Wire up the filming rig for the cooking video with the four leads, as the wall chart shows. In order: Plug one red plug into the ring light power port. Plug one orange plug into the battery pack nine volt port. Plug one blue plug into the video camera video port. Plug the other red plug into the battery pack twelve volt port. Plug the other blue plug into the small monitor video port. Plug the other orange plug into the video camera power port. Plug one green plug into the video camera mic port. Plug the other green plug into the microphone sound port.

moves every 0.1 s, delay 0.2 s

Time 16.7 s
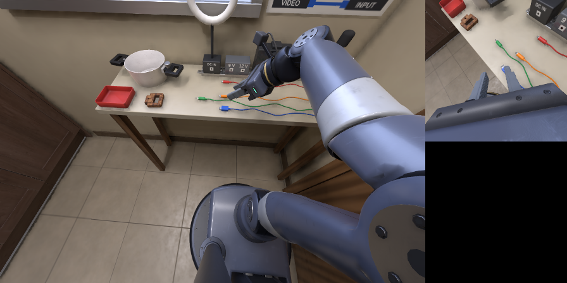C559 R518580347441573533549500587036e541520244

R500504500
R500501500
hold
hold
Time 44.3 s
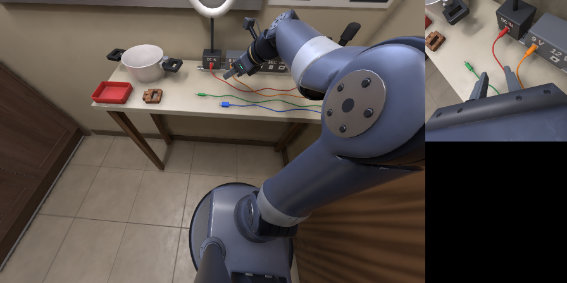C559 R516585378446575538557500582035e544520272

R498503481500482500500
R498505478499482500500
R497509472499482500500
R497512467500483500500
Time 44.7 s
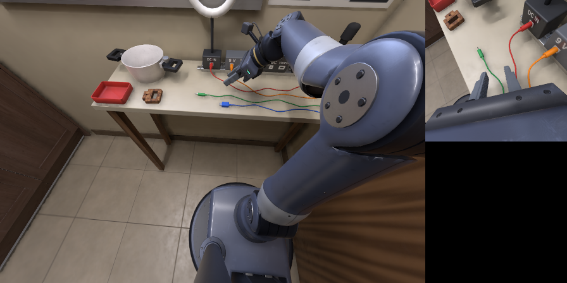C559 R515587370438576521532500595035e545521275

R498511470500487500500
R499509477500491500500
R500505487500495500500
hold
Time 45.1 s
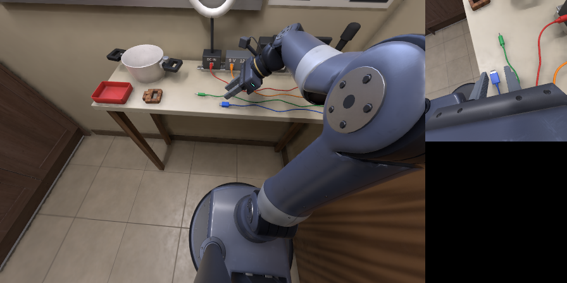C559 R514591357435576507510500599035e545520273

R501500499499499500500
hold
hold
R500506500500500500497
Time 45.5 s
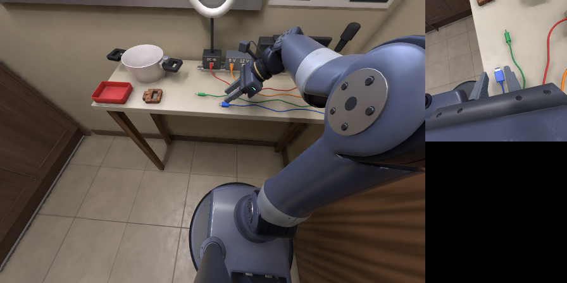C559 R514592355435575505507500600035e545520272

R500513501
R500516501
R501515500500499500500
R501514500
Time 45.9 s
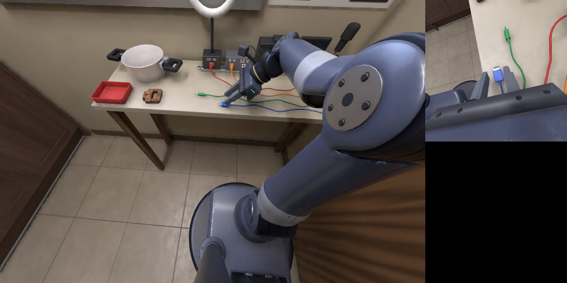C559 R514596356435575504507500600032e545520273

R501512499
R500507499
hold
hold
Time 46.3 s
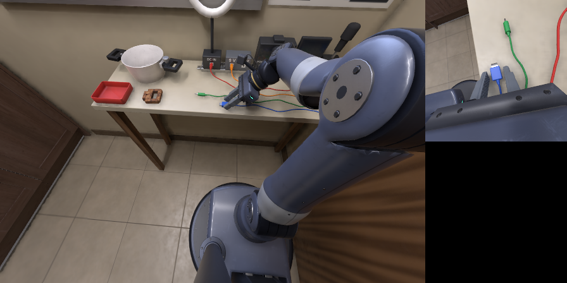C559 R514602355434575504506500600032e545521276

R501499500500500500468
hold
hold
R500500499
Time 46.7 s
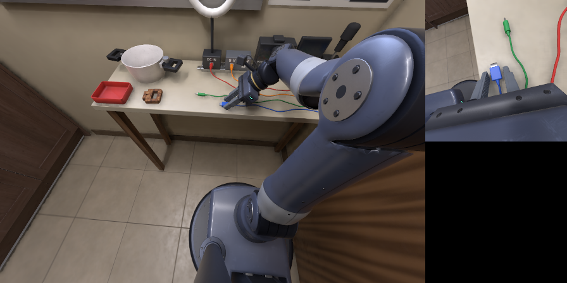C559 R514602356434575504506500600026e545521277

hold
hold
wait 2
R500489501500505500500
R501480504500510500500
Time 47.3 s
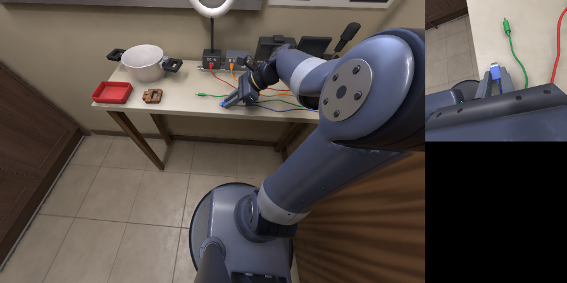C559 R514602356434575504506500600020e545521276

R503478510501514500500
R506482516500517500500
R507486520500518500500
R508489522501519500500
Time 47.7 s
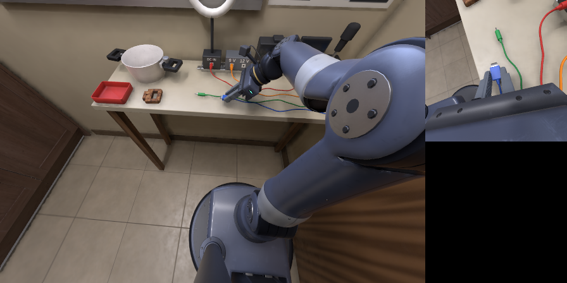C559 R515594359436576515522500598020e545520271

R508491522501519500500
R509490521500519500500
R510491521500519500500
R511491520501519500500
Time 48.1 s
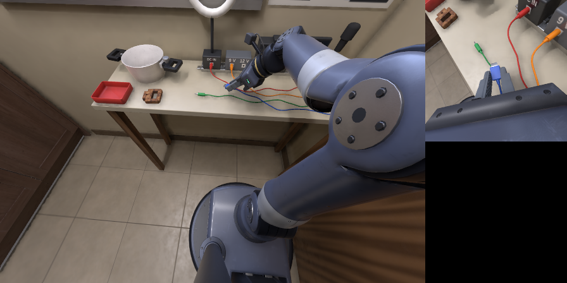C559 R518590368443576532549500587020e544520268

R513492520501519500500
R515492519500519500500
R520494518500519500500
R525496517501519500500
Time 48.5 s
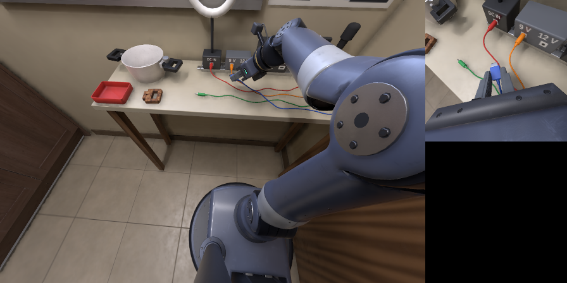C559 R523586377454575547571500570020e544520267

R533499515501519500500
R542501512500519500500
R550504509500519500500
R555506507500519500500
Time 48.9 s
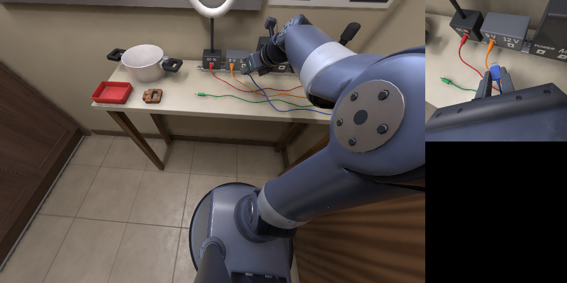C559 R535585385469575558588500547020e544520268

R558507506500519500500
R558507506500519499500
R552508506500517499500
R544508508500516500500
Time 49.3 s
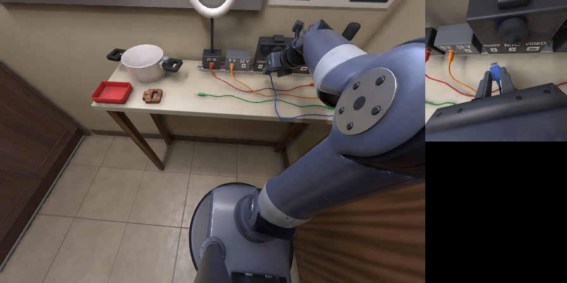C559 R559588388486575565598501520020e546520270

R528509511501514500500
R512509513501511499500
R503505509500506499500
R500501503
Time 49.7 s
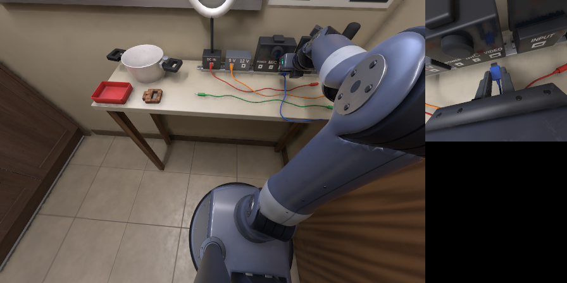C559 R575592393501575566600501497020e549521276

hold
hold
R501500503499501500500
R502500507
R502500509
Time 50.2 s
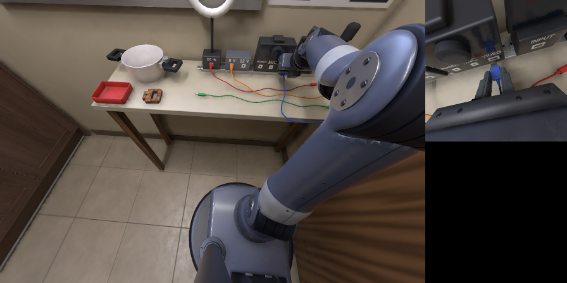C559 R575593394504575566600500494020e549521278

R502499509
R501499510
R501500512
R501500511
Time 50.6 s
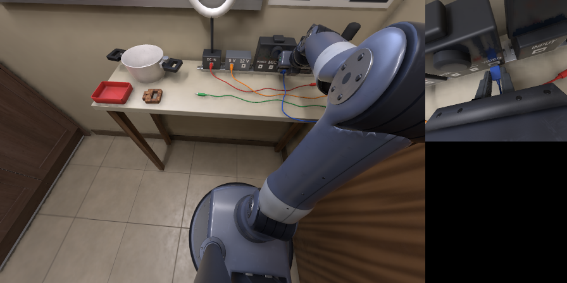C559 R576593398505576565600500493020e550522281

hold
hold
R500500502
R500500498
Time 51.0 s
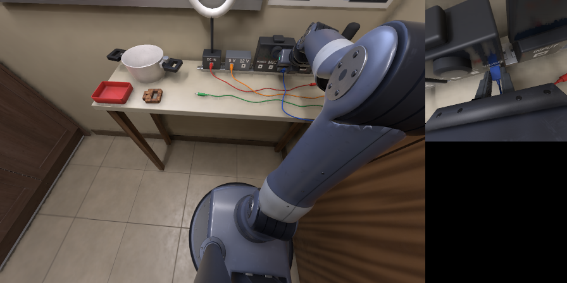C559 R576593400505577564600500493020e550523284

hold
hold
hold
hold
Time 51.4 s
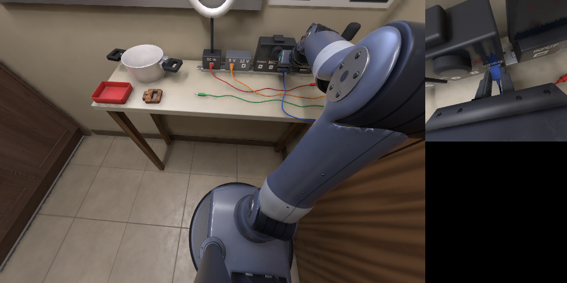C559 R576593399505575566600500493020e550522282

R500499499500500500512
hold
R500499500
hold
hold
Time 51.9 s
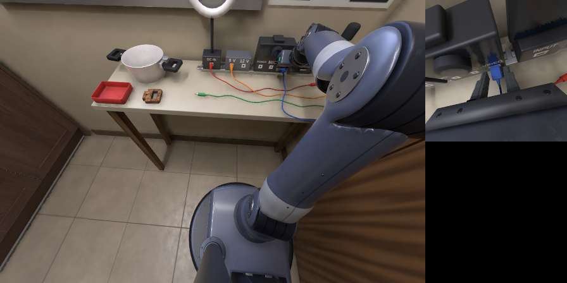C559 R576593399505575566600500493032e550522282

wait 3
R500492493
R501486488500502500495
R506485488500508500500
R511489491500514500500
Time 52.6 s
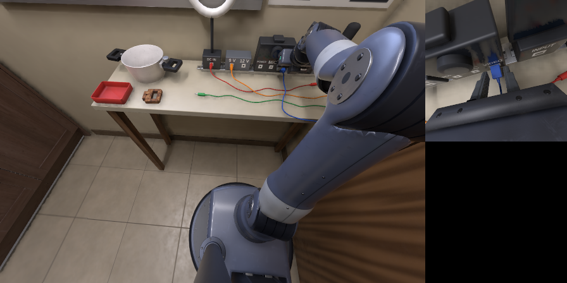C559 R576591397505575566600500493032e550522281

R513493494500517500500
R514496496500518500500
R514498497500518499500
R514499497500518499500
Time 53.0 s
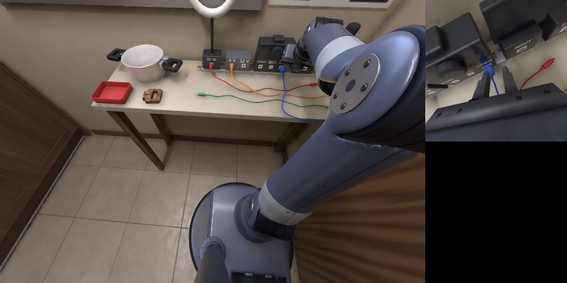C559 R581587394519575563596500472027e548521277

R514498497501518500500
R514498497501518500500
R514499497501518500500
R514500496500519500500
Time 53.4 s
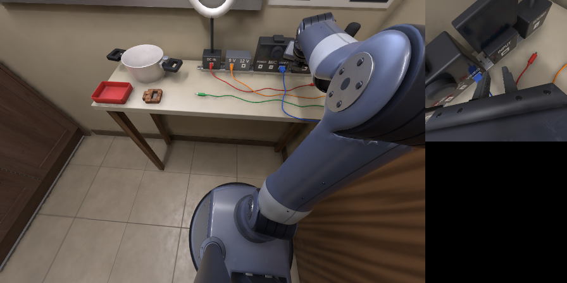C559 R587586393535575556585499447027e548521278

R514500496500518500500
R514500496500518499500
R514501496500518499500
R513502496501518500500
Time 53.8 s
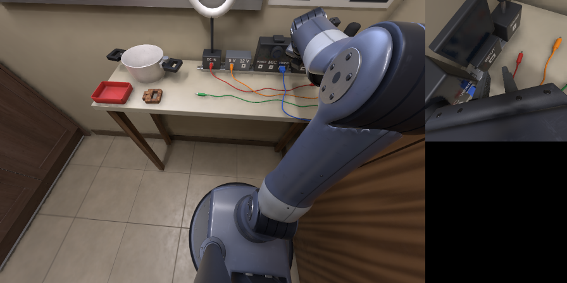C559 R592586392548575546569500428027e548522283

R515503495501518500500
R517504495500518500500
R521506495500517500500
R524509494500517499500
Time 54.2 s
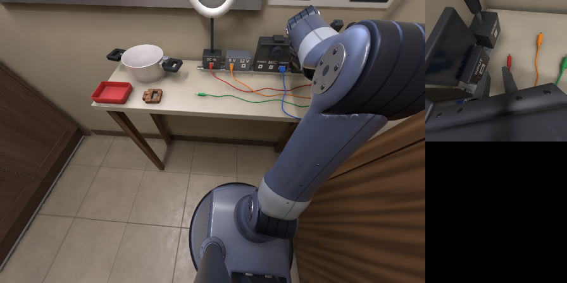C559 R599587390560574530544500410027e549524289

R524510494500514499500
R520509495500510500500
R511504497500506500500
R503502498
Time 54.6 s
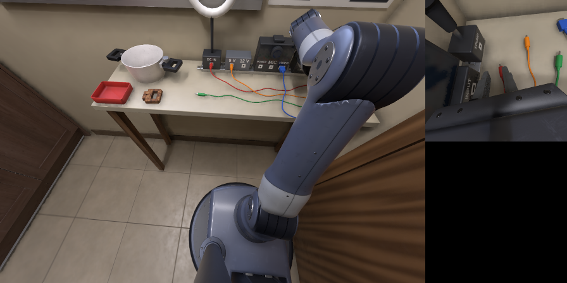C559 R609591388566574516523500403027e551528297

hold
R500499500
R500500500500499500500
R501506499501494500500
R502512498501490500500
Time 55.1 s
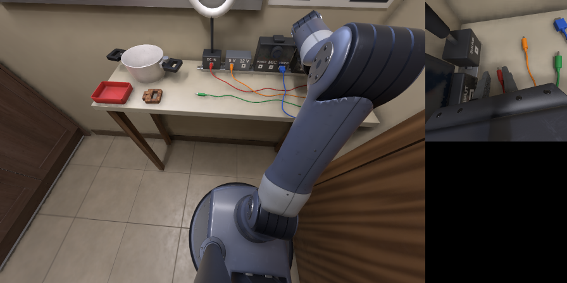C559 R611592387567574513519500402027e553529299

R502515497500491500500
R501515498500494500500
R500513499500497500500
R500511500
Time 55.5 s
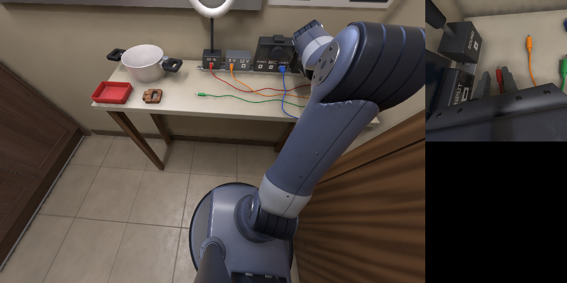C559 R611597387565573520530500405027e553527296

R500508500
hold
hold
R500499499500500500473
